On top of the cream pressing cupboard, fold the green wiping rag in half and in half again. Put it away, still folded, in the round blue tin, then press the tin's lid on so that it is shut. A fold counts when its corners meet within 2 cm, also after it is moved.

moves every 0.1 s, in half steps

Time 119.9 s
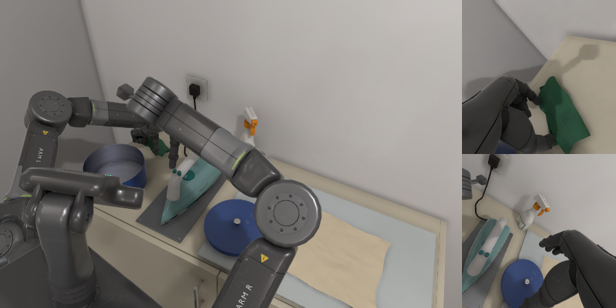C543 R479633397500600500558500582096t515488623i521606624m504606625r487607622l472604602e525600326 L432706481499600500566500424035t515488625i515419626m506457574r490460566l478461559e389628419

L500514497
hold
hold
hold
Lt501502500i500498500
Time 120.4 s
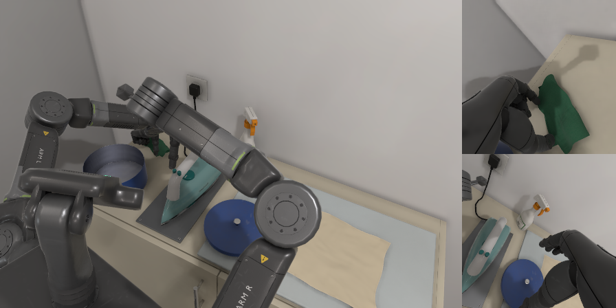C543 R479633397500600500558500582096t515488623i521606624m504606625r487607622l472604602e525600327 L432707481500600500566501424035t515488625i515418626m506457574r490460566l478461559e389628419

Lt501509500i500492500
Lt501512499i500489499
Lt501513499i500489499
Lt501510499i501493499
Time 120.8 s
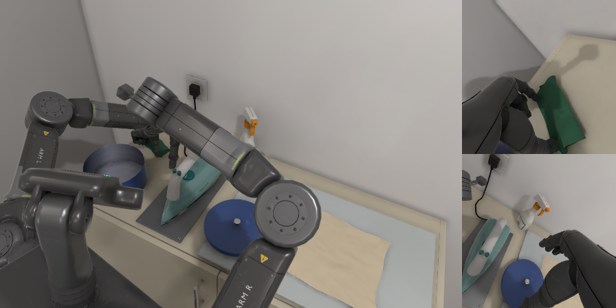C543 R479633397500600500558500582096t515488623i521606624m504606625r487607622l472604602e525600327 L432707481500600500566500424049t515497624i515409625m506457574r490460566l478461559e389628419

hold
hold
Lt500500501i500500501
Lt500494501i500507501
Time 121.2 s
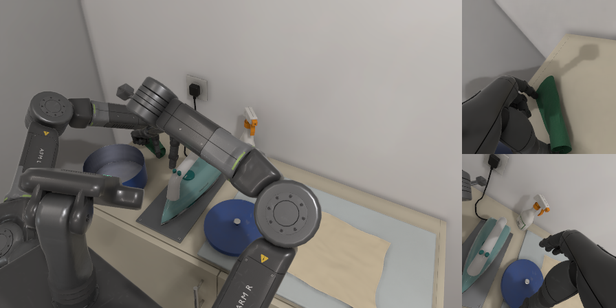C543 R479633397500600500558500582096t515488623i521606624m504606625r487607622l472604602e525600326 L432707481500600500566500425056t515502624i515405625m506457574r490460566l478461559e389628419

L500504497t500487501i500514501m500500498r500500498l501500498
Lt501478500i501522500m500500497r500500497
Lt501469498i502530497m500500497l501500497
Lt501478498i501521498m500500497r500500497
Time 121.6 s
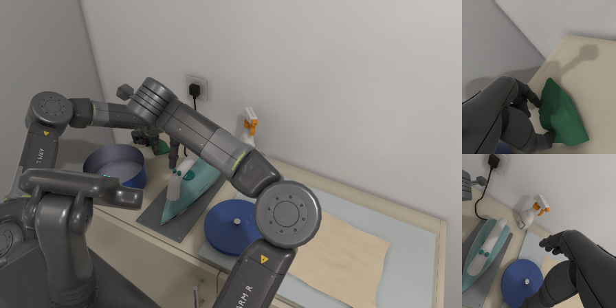C543 R479633397500600500558500582096t515488623i521606624m504606625r487607622l472604602e525600326 L433707481500600500565500424021t515480624i517432624m506457571r490460563l479461557e389628419

Lt501485498i501512498m500500497r500500497l500500498
Li500503500m500500497l500500498
Lt500497500i499500500m500500497r500500497l500500498
Lt500499501i499498501m500500497l500499498
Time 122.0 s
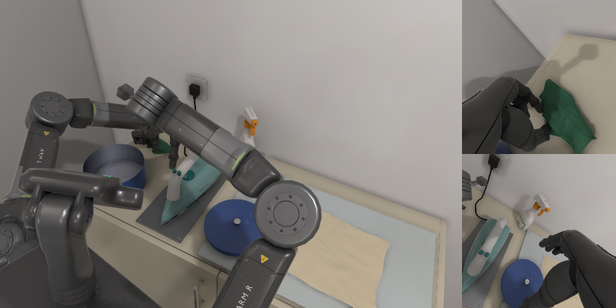C543 R479633397500600500558500582096t515488623i521606624m504606625r487607622l472604602e525600327 L433707481500600500565500424011t516473623i516437623m506457567r490460560l479461554e389628419

Lt500500501m500499498r500499498
Lt498515501i503489502
Lt497522500i503487502
Lt497522499i504487502
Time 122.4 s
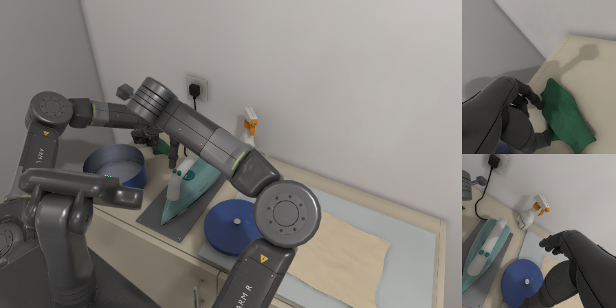C543 R479633397500600500558500582096t515488623i521606624m504606625r487607622l472604602e525600327 L432707481500600500566500425028t514486624i519430625m506456566r490459558l479460553e389628419

Lt498516499i505486502
Lt499506499i505486501
L497508497t500498500i506486501
Lt501493501i505486500
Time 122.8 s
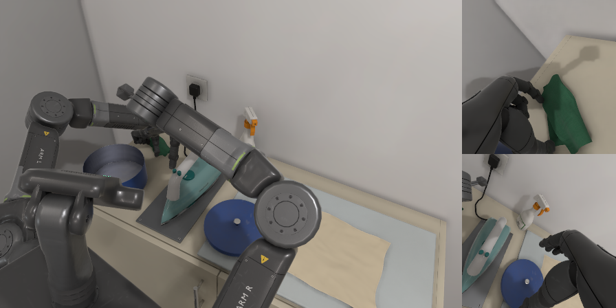C543 R479633397500600500558500582096t515488623i521606624m504606625r487607622l472604602e525600327 L432707481499600501566501424042t512494623i524418626m506456566r490459558l479460553e389628419

Lt501492501i501486499
Li498490499
Li496500499
Lt500494501i497505500
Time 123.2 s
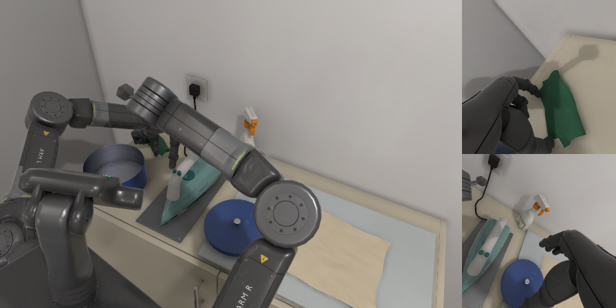C543 R479633397500600500558500582096t515488623i521606624m504606625r487607622l472604602e525600327 L433707481500600500565500424044t513491624i523408625m506456566r490459558l479460553e389628419

Lt499491500i498506500
L497506497t499489500
Lt497488499
L500498497500500500500t497489498
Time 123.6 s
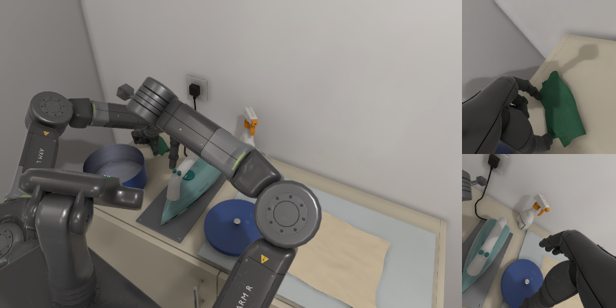C543 R479633397500600500558500582096t515488623i521606624m504606625r487607622l472604602e525600327 L433707481500600500565500424035t511484624i521411625m506456566r490459558l479460553e389628419

L499500499496498499500t496492498
L497502500492496494500t497500499
L497502500486494491500t502510501
L497500500483494488500t504512502
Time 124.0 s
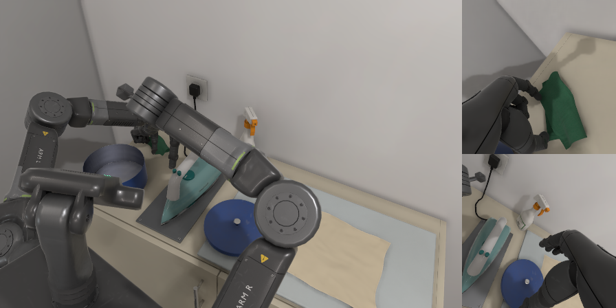C543 R479633397500600500558500582096t515488623i521606624m504606625r487607622l472604602e525600327 L433706481504600495567494426035t509484623i521412625m506456566r490459558l479460553e389629419

L497500500485496490500i499501501
L496502499490496493500i499503501
Lt501502500i498503501
hold
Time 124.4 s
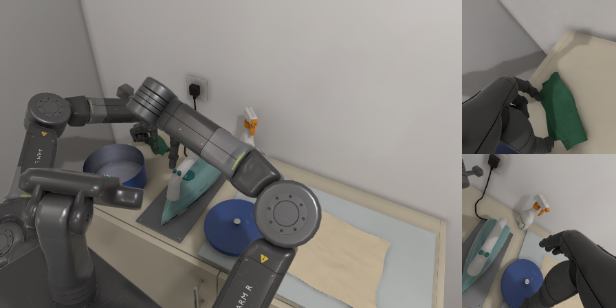C543 R479633397500600500558500582096t515488623i521606624m504606625r487607622l472604602e525600327 L432706482508599491568488428040t513491624i520414626m506456566r490459558l479460553e388629419

L500506494496500499500
hold
Li500501500
L500498497500500500500i501500499
Li502500499
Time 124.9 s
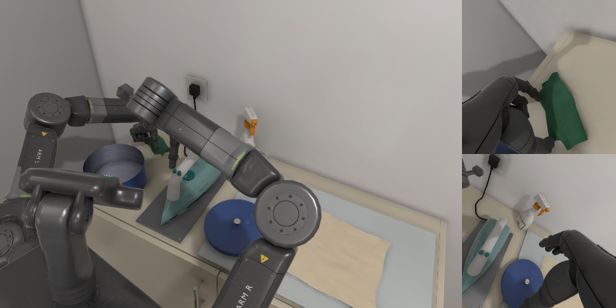C543 R479633397500600500558500582096t515488623i521606624m504606625r487607622l472604602e525600327 L432706482508599491568488428041t513491624i521414625m506456566r490459558l479460553e388629419

Li502499499
Lt500501500i501499500
Li500499500
Lt501493500
Lt501491500
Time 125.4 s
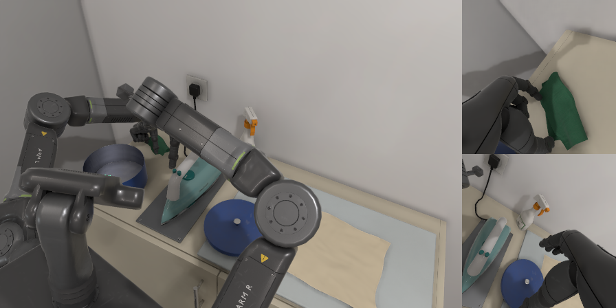C543 R479633397500600500558500582096t515488623i521606624m504606625r487607622l472604602e525600326 L432706482508599491568488428041t513491624i522413625m506456566r490459558l479460553e388629419

hold
hold
hold
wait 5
L503500497506496506500
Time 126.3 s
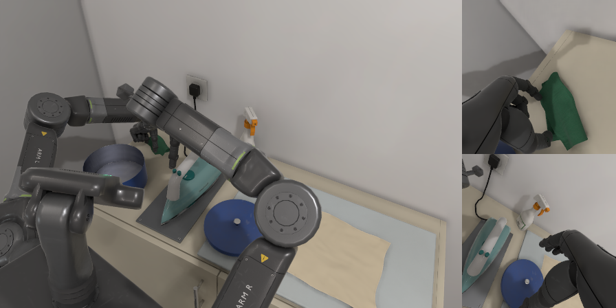C543 R479633397500600500558500582096t515488623i521606624m504606625r487607622l472604602e525600326 L432706482508599491568488428032t514482624i522413625m506456566r490459558l479460553e388629419

L506502497513492510500
L507504496514494512500
L503502497511496509500
L501502496507500507500
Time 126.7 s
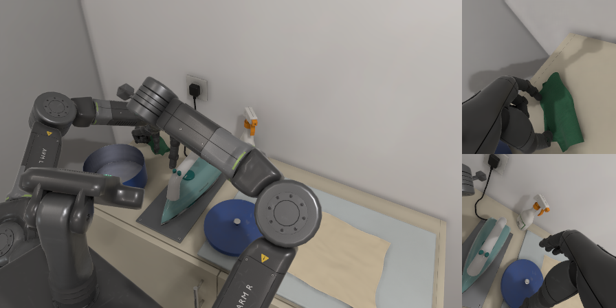C543 R480633397500600500558500582096t515488623i521606624m504606625r487607622l472604602e525600326 L433707482502600498571497430032t514482624i522413625m506456566r490459558l479460553e391629420

L500502497506500506500
hold
hold
hold
L500504497499500499500t500501501
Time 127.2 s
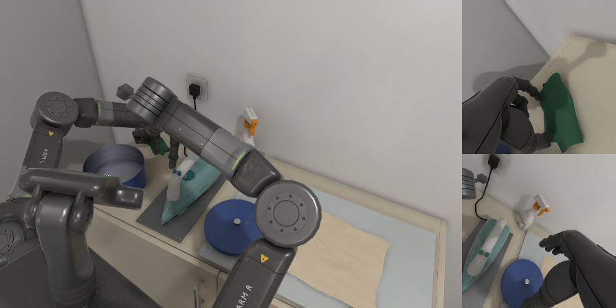C543 R479633397500600500558500582096t515488623i521606624m504606625r487607622l472604602e525600326 L433707482500600501571501430033t513483624i522413625m506456566r490459558l479460553e392629420

L500506497
L499506496497500500500t501500501
L499506496497500500500
Lt501501500
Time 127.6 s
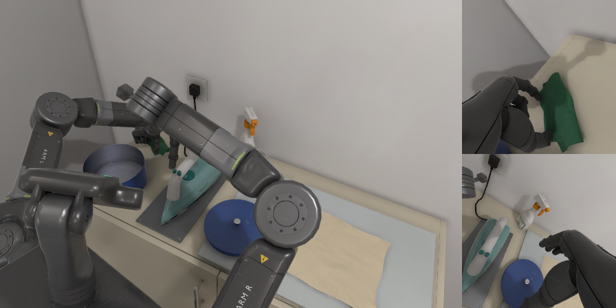C543 R479633397500600500558500582096t515488623i521606624m504606625r487607622l472604602e525600327 L433707482501600499571499430032t514482625i522413625m506456566r490459558l479460553e392629420

Lt501502499
Li499500501
Lt501503499
Lt500501500
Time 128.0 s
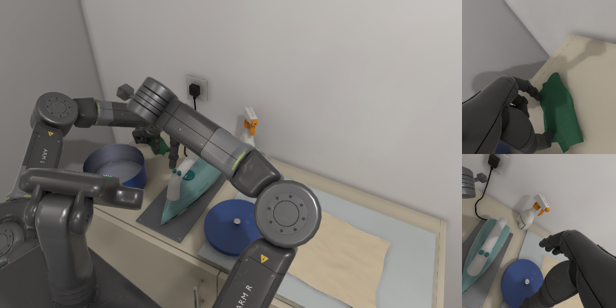C543 R479633397500600500558500582096t515488623i521606624m504606625r487607622l472604602e525600327 L433707482501600500571500430034t515484624i521413625m506456566r490459558l479460553e392629420

hold
Lt500499500
L499506496500502500500
L499506496501504501500
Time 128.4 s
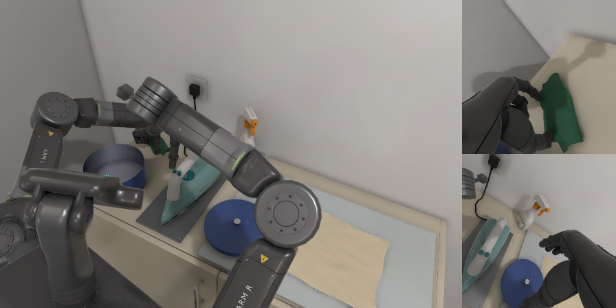C543 R479633397500600500558500582096t515488623i521606624m504606625r487607622l472604602e525600327 L433707482500600501571501429034t515483624i521413626m506456566r490459558l479460553e392629420

Lt499499501
hold
L497506497t499498502
L496506496499500501500
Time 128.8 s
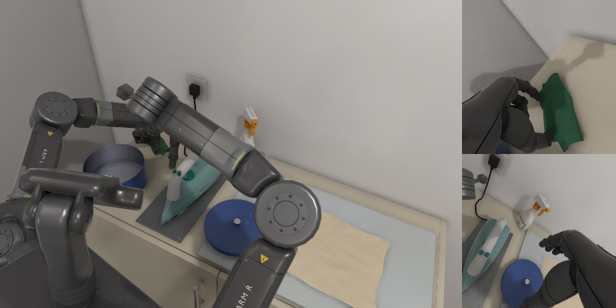C543 R479633397500600500558500582096t515488623i521606624m504606625r487607622l472604602e525600327 L433707482500600501570500429033t515483625i521413626m506456566r490459558l479460553e392628420

L496508496t498498501
Lt498499500
Lt498499498
L497508497499500501500t497504498
L497508497497500500500t497504498
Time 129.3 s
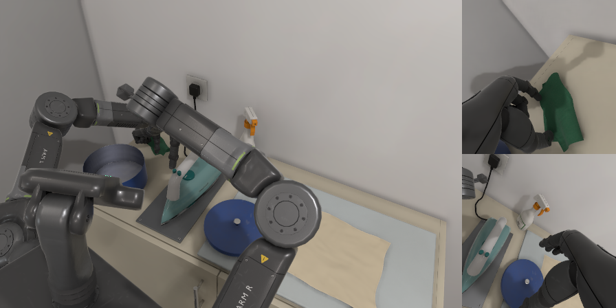C543 R479633397500600500558500582096t515488623i521606624m504606625r487607622l472604602e525600327 L433707482501600500570500429033t514483624i521413626m506456566r490459558l479460553e392629420

Lt498503499
Lt501499500i501500500
hold
Lt501497501i501500499
Lt501498501i501499499
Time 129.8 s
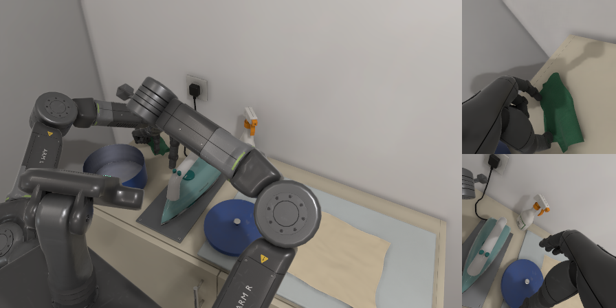C543 R479633397500600500558500582096t515488623i521606624m504606625r487607622l472604602e525600327 L433707482500600500570500429034t513484624i521413625m506456566r490459558l479460553e392629420

Li500499500
Lt501498501
L499506496501500501500t501497501i499500501
Lt501497500
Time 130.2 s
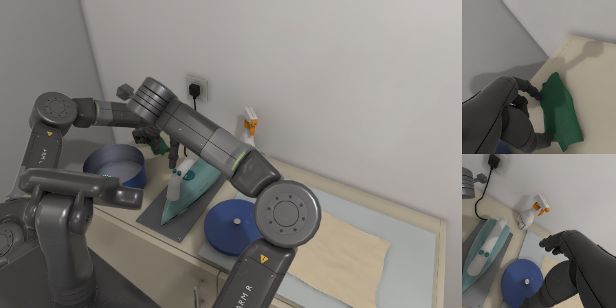C543 R479633397500600500558500582096t515488623i521606624m504606625r487607622l472604602e525600327 L433707482501600500570500429033t513483625i521413625m506456566r490459558l479460553e392629420

hold
Lt501497499
L497508497500500503500t501498499
Lt501499499
L497506497t501500499
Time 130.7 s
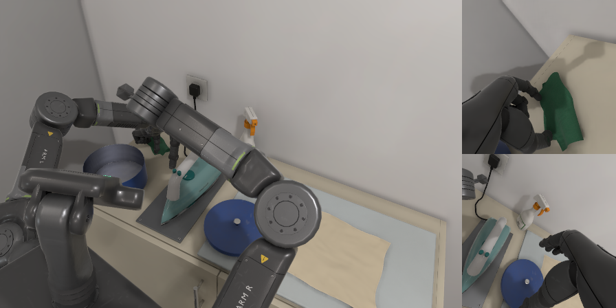C543 R479633397500600500558500582096t515488623i521606624m504606625r487607622l472604602e525600327 L433707482500600501570501429032t514482624i521413626m506456566r490459558l479460553e392629420

Lt500504500i500495500
Lt499508500
Lt499506501
Lt498510501
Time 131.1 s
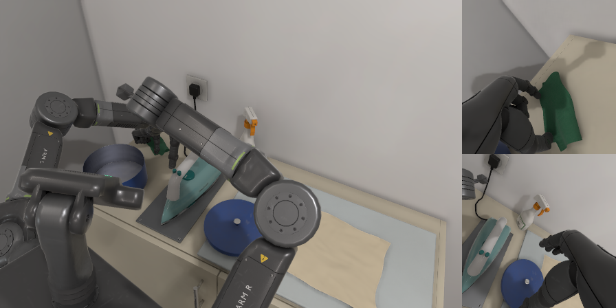C543 R479633397500600500558500582096t515488623i521606624m504606625r487607622l472604602e525600327 L433707482500600501570501429038t514485623i521408626m506456566r490459558l479460553e392629420

Lt498511501
Lt498513500
hold
Lt499503499
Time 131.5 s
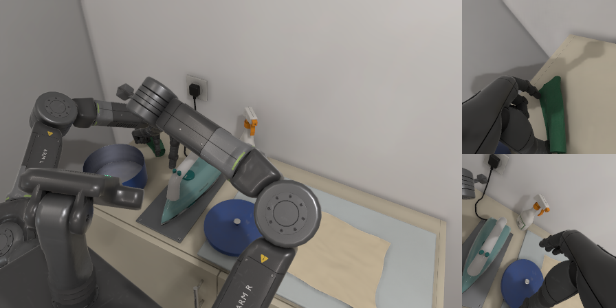C543 R479633397500600500558500582096t515488623i521606624m504606625r487607622l472604602e525600327 L433707482500600501570500429048t512496624i521408626m506456566r490459558l479460553e392629420

Lt501496500
Lt501494500
hold
Lt501493501
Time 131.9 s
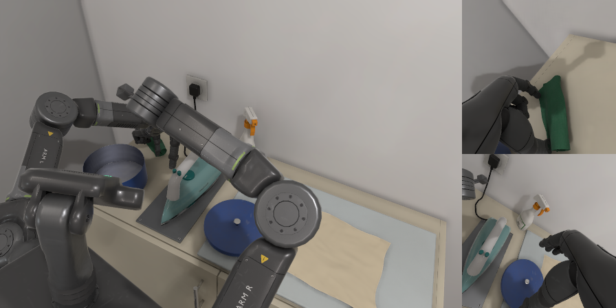C543 R479633397500600500558500582096t515488623i521606624m504606625r487607622l472604602e525600326 L433707482500600501570501429046t512493624i521407625m506456566r490459558l479460553e392629420

Lt501489501
Lt501486501
Lt501484500
Lt501486499
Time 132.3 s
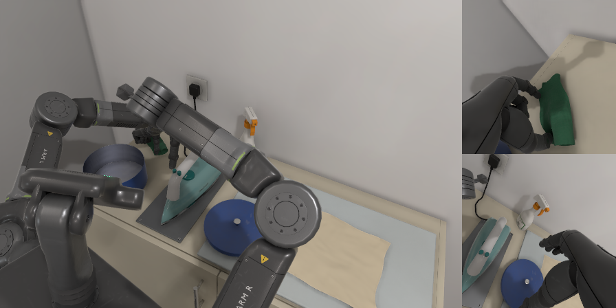C543 R479633397500600500558500582096t515488623i521606624m504606625r487607622l472604602e525600327 L433707482500600500570500428036t512483625i521408626m506456566r490459558l479460553e392628420

Lt500493498
Lt498502498
Lt497507499
Lt497511500
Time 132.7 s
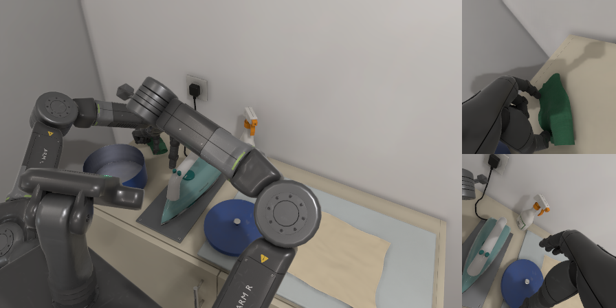C543 R479633397500600500558500582096t515488623i521606624m504606625r487607622l472604602e525600327 L433707482500600501570501429035t510482623i521408625m506456566r490459558l479460553e392629420

Lt500512501
Lt501515501
Lt501515501
Lt501512501
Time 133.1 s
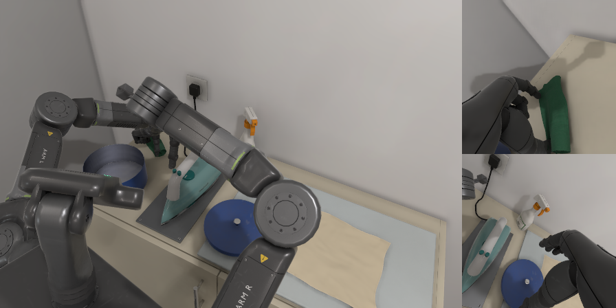C543 R479633397500600500558500582096t515488623i521606624m504606625r487607622l472604602e525600327 L433707482500600501570501429049t510496624i521408626m506456566r490459558l479460553e392629420

Lt501504501
Lt502495501
Lt503492500
Lt503492500
L497496497t503488499
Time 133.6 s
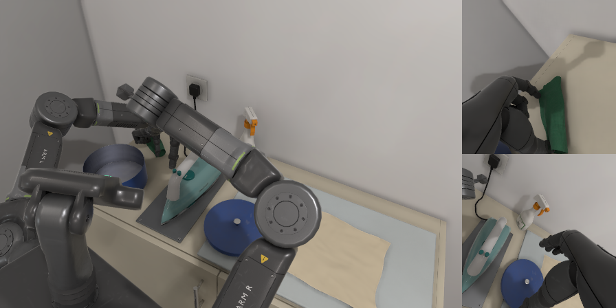C543 R479633397500600500558500582096t515488623i521606624m504606625r487607622l472604602e525600327 L433707482500600500570500429048t511495624i521407625m506456566r490459558l479460553e392629420

L497482497t504487498
L497464497t503489498
L497448494t501500500
L497442494t499505501
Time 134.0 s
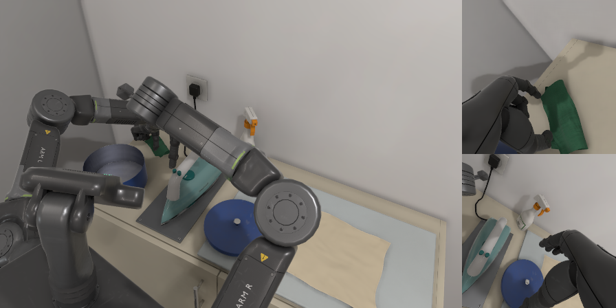C543 R479633397500600500558500582096t515488623i521606624m504606625r487607622l472604602e525600326 L432702482500600500570500429035t515482623i521408626m506456566r490459558l479460553e390626419

L497446494t498506501
L500466497t499504501
hold
hold
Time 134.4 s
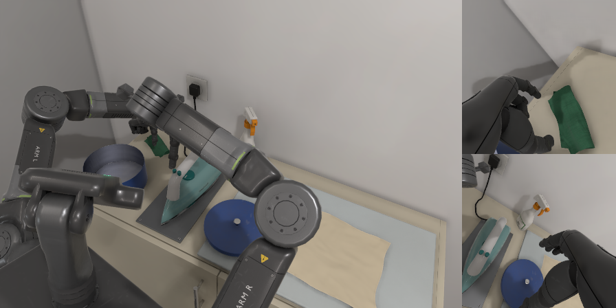C543 R479633397500600500558500582096t515488623i521606624m504606625r487607622l472604602e525600326 L432695481500600500570500429042t513489624i521408626m506456566r490459558l479460553e389623417

hold
hold
L499488496
L499478496
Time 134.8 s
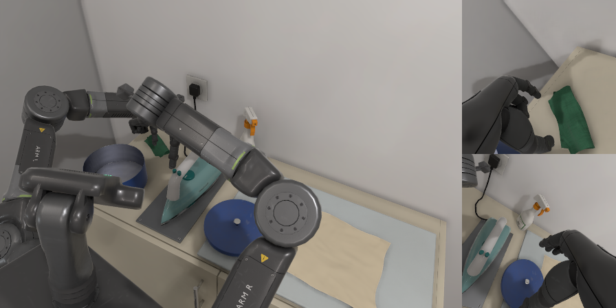C543 R479633397500600500558500582096t515488623i521606624m504606625r487607622l472604602e525600326 L432695481500600500570501429042t513489624i521408626m506456566r490459558l479460553e389623417

L499474496
L500476494
L500484497
hold
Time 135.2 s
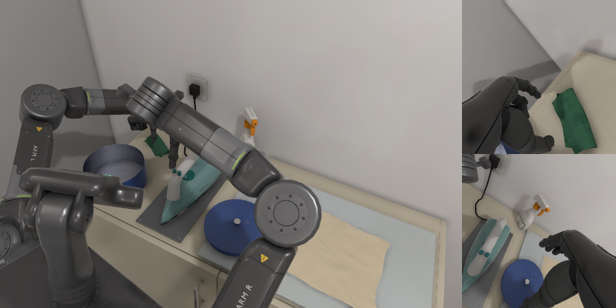C543 R479633397500600500558500582096t515488623i521606624m504606625r487607622l472604602e525600326 L432691481500600500570500429042t513489624i521408626m506456566r490459558l479460553e389621416

hold
hold
Lt500496500i500507500
Lt503481500i501514501
Lt502480500i501511501
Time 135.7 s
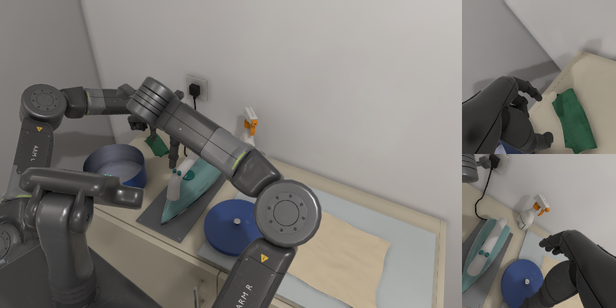C543 R479633397500600500558500582096t515488623i521606624m504606625r487607622l472604602e525600326 L432691481500600500570500429028t514479625i521417626m506456566r490459558l479460553e389621416

Lt502481500i501509501
Lt501486499i500509500
Li500510500
Lt501496500i500510500
